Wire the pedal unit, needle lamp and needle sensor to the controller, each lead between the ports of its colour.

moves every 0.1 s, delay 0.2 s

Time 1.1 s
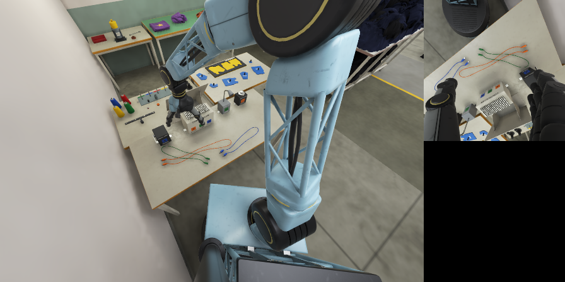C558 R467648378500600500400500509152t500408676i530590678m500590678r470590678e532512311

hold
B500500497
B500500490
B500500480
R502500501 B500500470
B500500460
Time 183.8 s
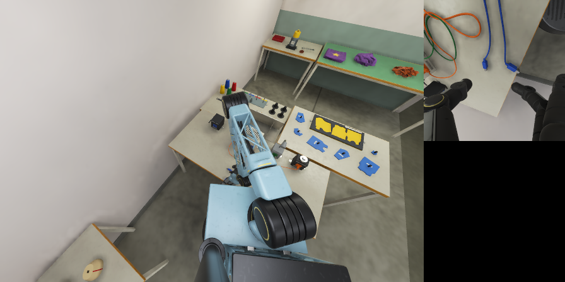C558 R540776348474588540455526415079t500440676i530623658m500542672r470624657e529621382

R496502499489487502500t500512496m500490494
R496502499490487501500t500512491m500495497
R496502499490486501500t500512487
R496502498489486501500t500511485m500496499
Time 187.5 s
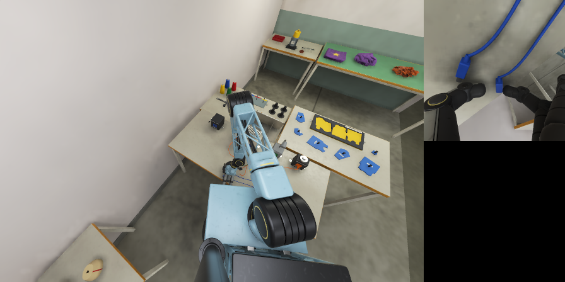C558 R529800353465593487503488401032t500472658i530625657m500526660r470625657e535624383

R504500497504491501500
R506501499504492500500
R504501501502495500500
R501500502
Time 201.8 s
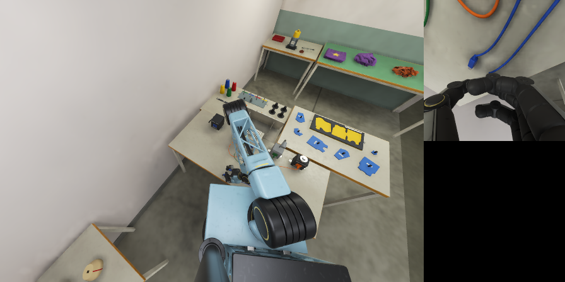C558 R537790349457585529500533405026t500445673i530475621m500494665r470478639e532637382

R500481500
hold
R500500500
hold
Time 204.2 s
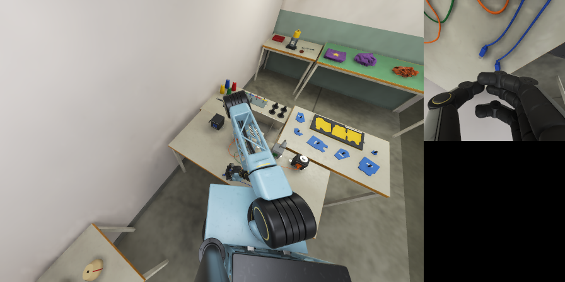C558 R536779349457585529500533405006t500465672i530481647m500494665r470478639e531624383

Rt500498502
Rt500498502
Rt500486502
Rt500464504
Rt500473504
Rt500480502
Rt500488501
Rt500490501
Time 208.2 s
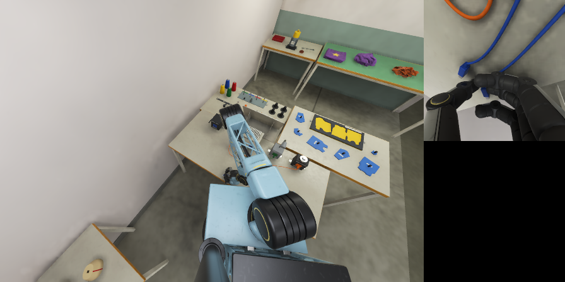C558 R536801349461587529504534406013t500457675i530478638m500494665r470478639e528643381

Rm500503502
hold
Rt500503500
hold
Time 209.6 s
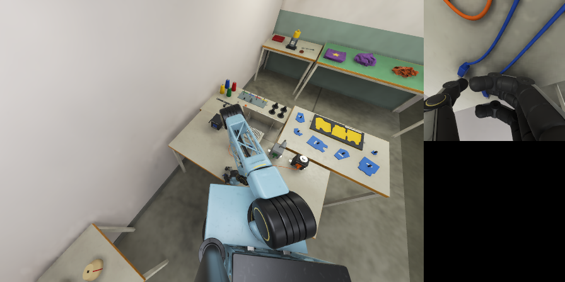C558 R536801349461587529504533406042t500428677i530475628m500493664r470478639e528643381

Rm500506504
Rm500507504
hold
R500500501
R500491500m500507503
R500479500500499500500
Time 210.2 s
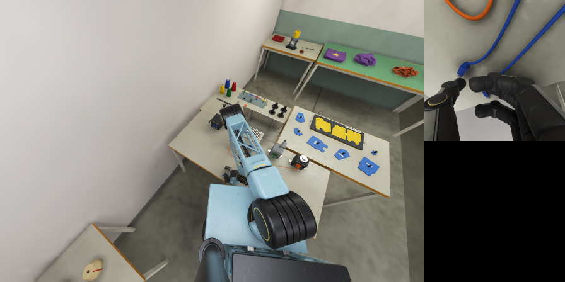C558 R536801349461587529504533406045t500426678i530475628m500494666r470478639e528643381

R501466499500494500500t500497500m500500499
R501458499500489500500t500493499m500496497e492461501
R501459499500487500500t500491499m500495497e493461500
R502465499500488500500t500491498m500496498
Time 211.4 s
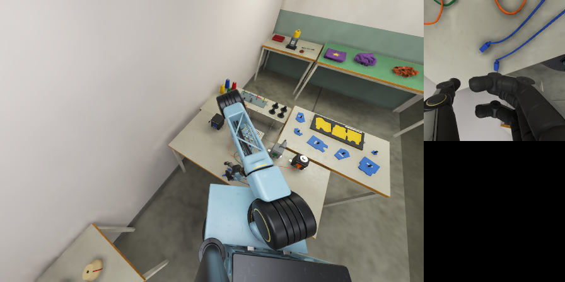C558 R537778348456587521522534409054t500418676i530475628m500494665r470478639e524622381

Rt500517503
Rt500512501
Rt500509500
Rt500507499
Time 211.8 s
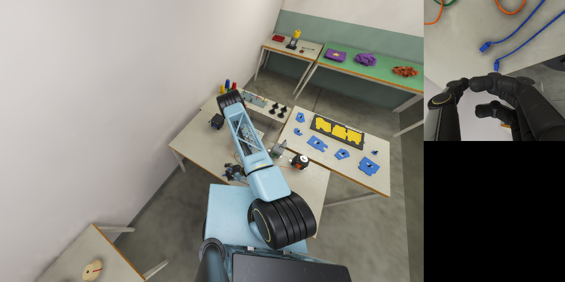C558 R537778348456587521522534409034t500437680i530475628m500494665r470478639e524622381

Rt500507499
Rt500506499
Rt500506498
Rt500506498
Rt500506498
R500503500500501500500t500503498
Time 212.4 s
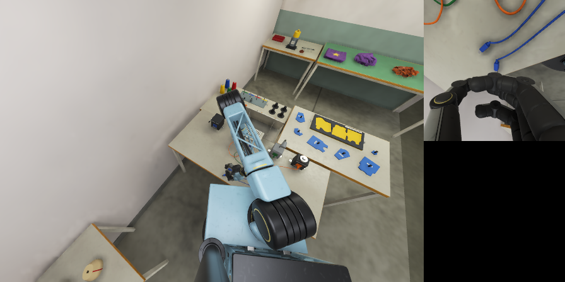C558 R537778348456587521522534409021t500450678i530475628m500494665r470478639e524622381

R500516501499503499500t500503498
R500531502499506499500t500503498
R500541502499506500500t500504498
R501542501499505500500t500504498
R501534500t500504498e507529499
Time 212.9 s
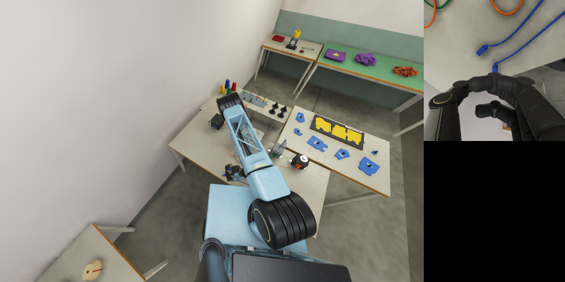C558 R537784349457588522518533407018t500454676i530475628m500494665r470478639e524627381

R501523500t500504498
R500511500t500505498
R500504500t500505498
Rt500504498
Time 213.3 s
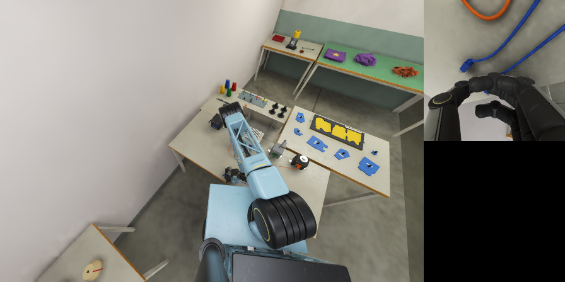C558 R537799349458588523514532406013t500458674i530475628m500494665r470478639e527641381

Rt500501497
Rt500499497
Rt500492497
Rt500515496
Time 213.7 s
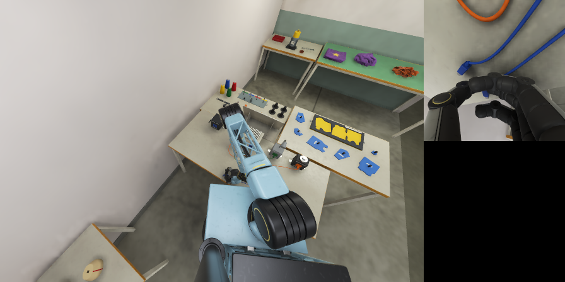C558 R537800349458588523514532406009t500462671i530475628m500494665r470478639e527642380

Rt500522499
Rt500521500
Rt500521498
Rt500525493m500495497
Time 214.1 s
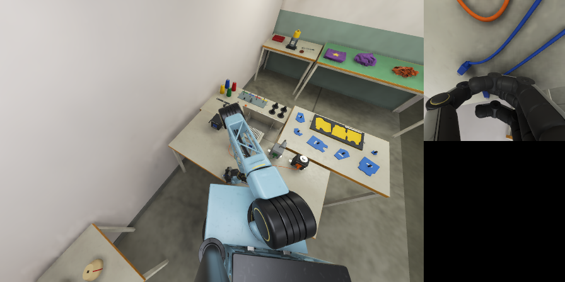C558 R537800349458588523514532406004t500468669i530475628m500495666r470478639e527642380

Rt500526491m500491494
Rm500486492
Rm500485491
Rm500485490
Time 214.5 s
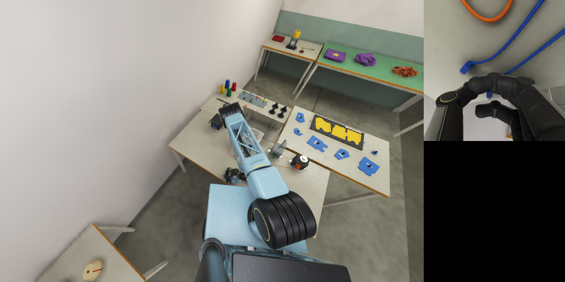C558 R537799350458587524514533407001t500477671i530475628m500501669r470478639e527641381

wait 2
R495503499499506499500
R491502501499512499500
R488502503499515500500
R488502505500515500500
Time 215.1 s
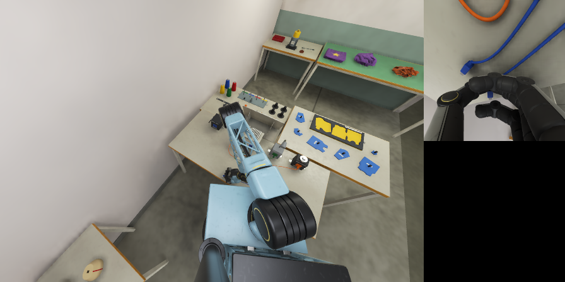C558 R536799350460588526509532406001t500479671i530475628m500503669r470478639e527641381

R488502506500515500500
R488502507500515500500
R489502507500515500500e503498501
R489502507500515500500
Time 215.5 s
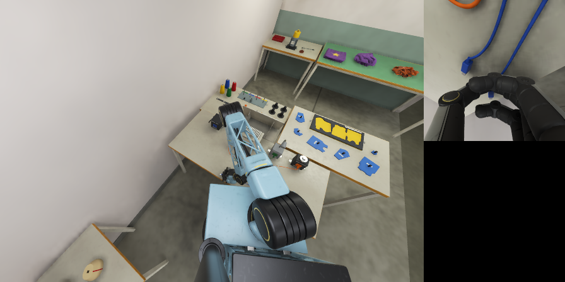C558 R532799352467588534488532406001t500481671i530475628m500505669r470478639e526639381

R489502507500516500500
R488502507500516500500
R488502507500515500500
R490502507500514500500
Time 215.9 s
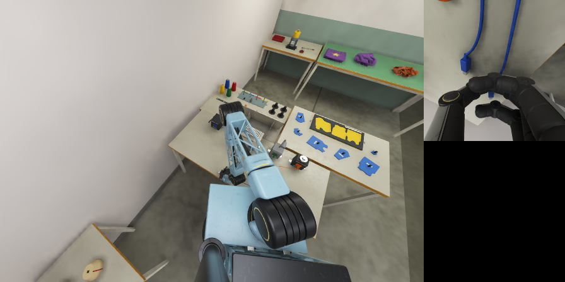C558 R527799355476588541465532412001t500481671i530475628m500505669r470478639e526638381

R493502505500509500500
hold
hold
hold
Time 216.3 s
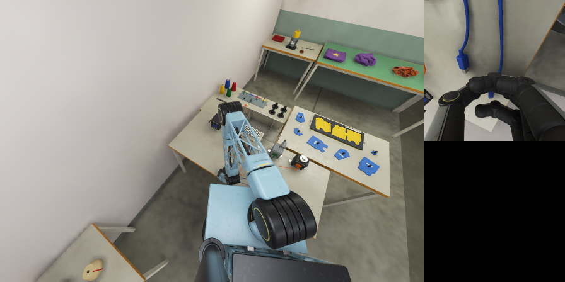C558 R525799356482588544454532417001t500481671i530475628m500505669r470478639e525637381

Rt500480501m500499500
Rt500471503
Rt500471502
Rt500468502m500502501
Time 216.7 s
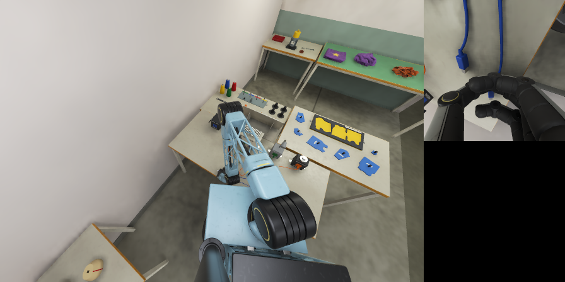C558 R525799356482588544454532417004t500475671i530475628m500503669r470478639e525637381

Rt500471502
Rt500478502
Rt500483502
Rt500486501
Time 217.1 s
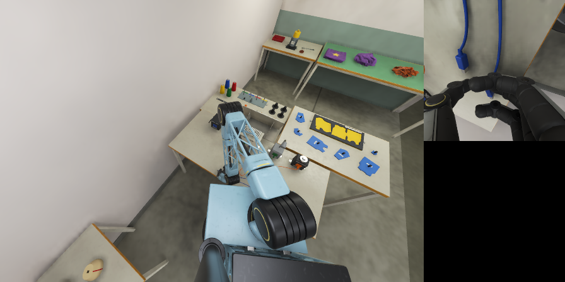C558 R525799356482588544454532417044t500436675i530475628m500503668r470478639e525637381

Rt500486500
Rt500488499
hold
hold
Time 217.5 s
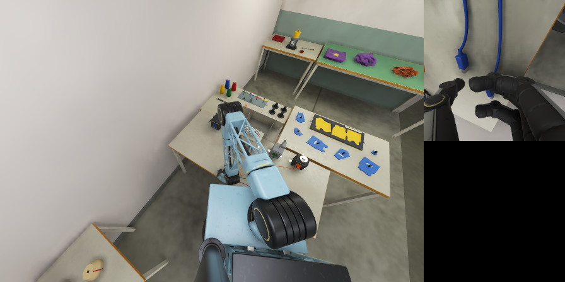C558 R525799356482588544454532417059t500420676i530475628m500503668r470478639e525637381

R500491500e503493501
R500480499e502482502
R498467498501496501500t500498500e501472502
R497460497501492501500t500498501e500463502
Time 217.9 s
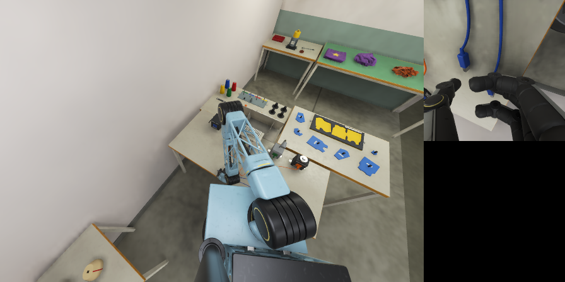C558 R525795356482588544454532417065t500416675i530475628m500504669r470478639e526634381

R497461497500490501500t500498501
R497468497500491501500
R498481498500495501500
R499493499500498501500
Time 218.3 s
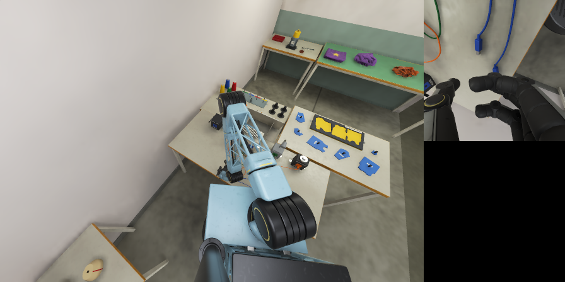C558 R523781355476587542463532413067t500414676i530475628m500504669r470478639e525622381

hold
hold
Rt500504500i500503510m500490496
Rt500512503i500505512
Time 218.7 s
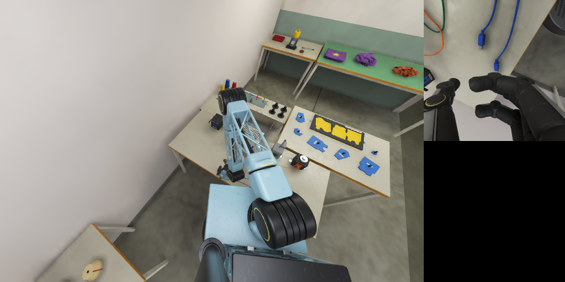C558 R523778355474587541465532412067t500414676i530475628m500504669r470478639e525617381

Rt500520505i500505511
Rt500521504i500504510
Rt500517502i500502508
Rt500514500i500502507
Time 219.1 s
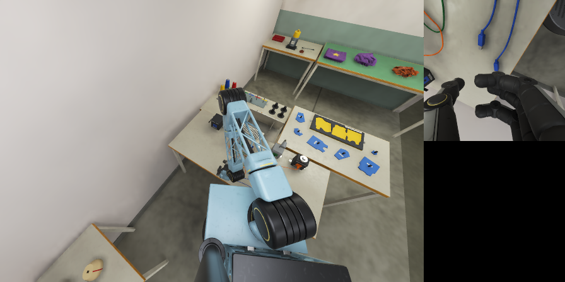C558 R523778355474587541465532412043t500429680i530480641m500495666r470478639e525617381

Rt500514498
Rt500517497
Rt500516496
hold
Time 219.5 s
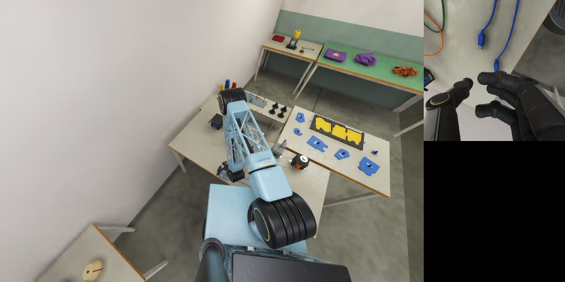C558 R523778355474587541465532412026t500446679i530482647m500495665r470478639e525617381

hold
Rt500503499
R500503500
R500516501
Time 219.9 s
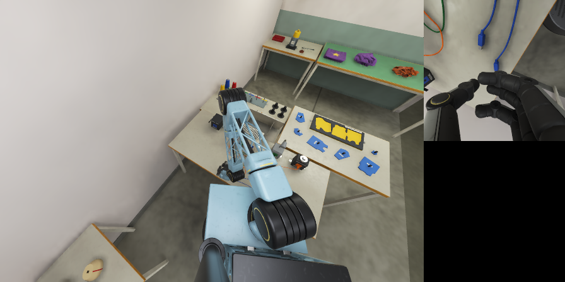C558 R523778355474587541465532412015t500456676i530482647m500495665r470478639e525617381

R499531501
R499541502e503541500
R499543501e504542499
R500534501e501532498
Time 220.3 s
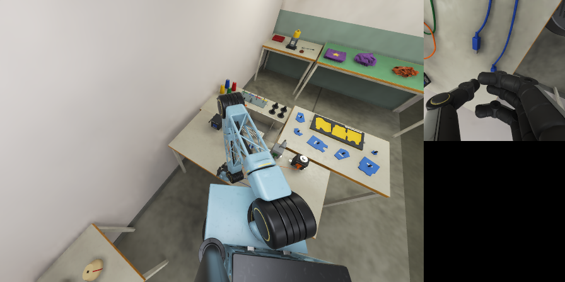C558 R523787355474587541465531412014t500457676i530482647m500495665r470478639e524624381

R500523500e501522498
R500512500e501511499
hold
hold
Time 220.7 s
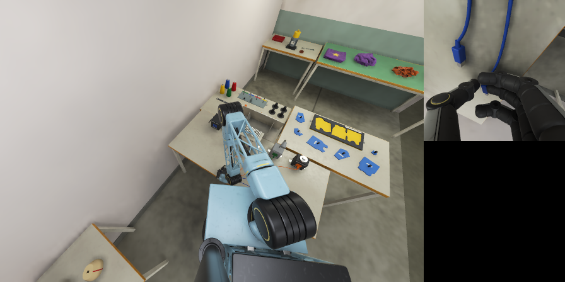C558 R522800355474587541465531412014t500457676i530481646m500495665r470478639e526639381

R501500500i500501502
Rt500512500i500502503
Rt500518501i500502504
Rt500518501i500503504
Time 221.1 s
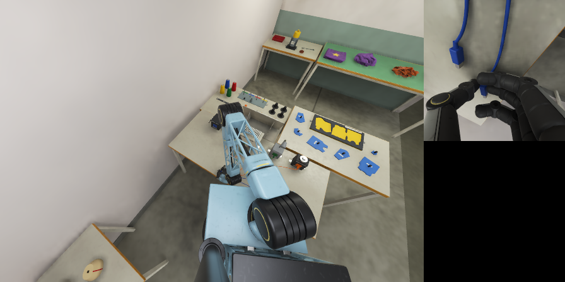C558 R522800355474587541466531412013t500459676i530481647m500495665r470478639e526639380

Rt500517501
Rt500519500i500500499
Rt500521498i500499498m500497498
Ri500498497m500495497
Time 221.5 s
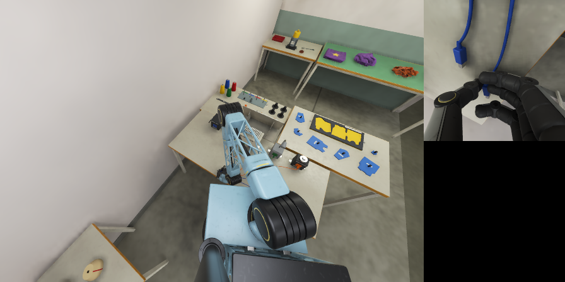C558 R523800356474587543465533412008t500465680i530483650m500496666r470478639e525639381

Rm500493496
Rm500490494
Rm500488493
Rm500487491
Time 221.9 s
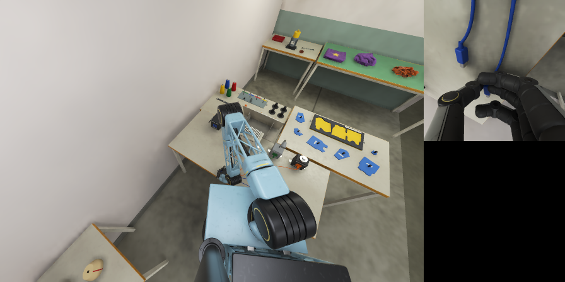C558 R523799356475586544465534413007t500467681i530482648m500496667r470478639e525639380

Rm500486491
Rm500486490
Rm500486489
R498500498
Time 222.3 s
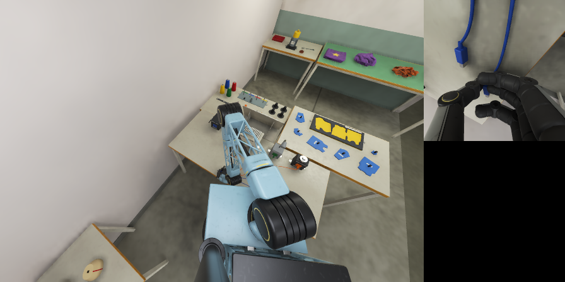C558 R523799356475586544465534413006t500466681i530481647m500495666r470478639e525639380

R498492498
R499483500
R500475501m500486490
R500478500e503478502
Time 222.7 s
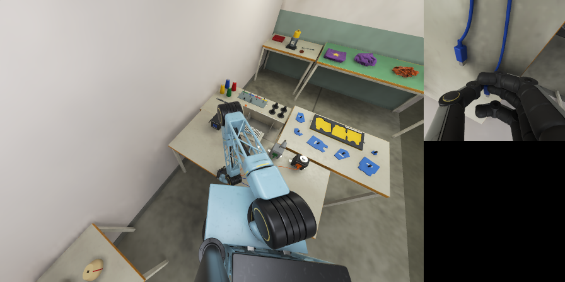C558 R523796355474587542465532412005t500468681i530481647m500497666r470478639e525635381

R500489500
hold
hold
Rm500486490
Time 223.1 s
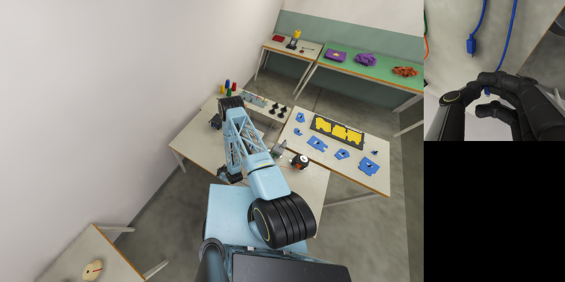C558 R523790355474587541465532412005t500469681i530481647m500497666r470478639e525629381

R501493500501505503500
R502480501502513508500
R504472502503518514500
R506473503505519517500e555505508
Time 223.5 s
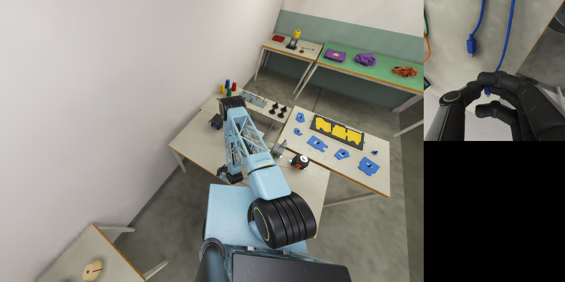C558 R523788356474586543460531414005t500469681i530481647m500497666r470478639e527629382

R508477504506519519500e562514506
R509480505506519521500e564519503
R510482505505518522500e563521499
R511484506504517523500e563521495
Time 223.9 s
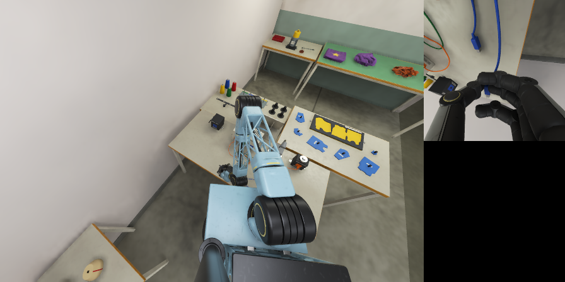C558 R526776357467574558428521433005t500469681i530481647m500497666r470478639e553632385

R513486507501517524500e562516492
R514488509499516524500e560510490
R515490510496515523500e557503488
R516491510493514523500e556496486
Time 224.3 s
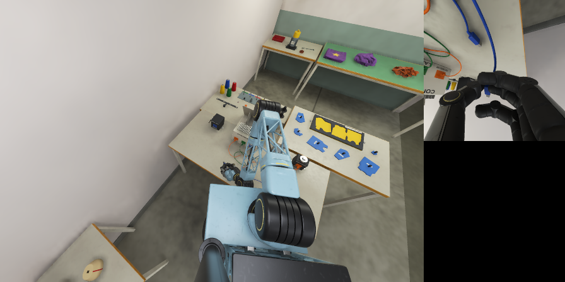C558 R531770361461562569411495454005t500469681i530481647m500497666r470478639e579637382

R517491511492514523500
R517492511491514523500
R517494511491513523500
R517495511490512523500
